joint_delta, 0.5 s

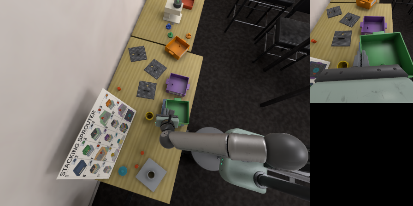R joints -19 29 -8 106 127 -59 124, 562 -54 134, 16 -72 -68, -98 -22 0, 3. Torso joints 424. Base. Camera 596 154 906, 5 -29 -96, -96 -29 4

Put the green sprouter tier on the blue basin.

R513535492480525486525497
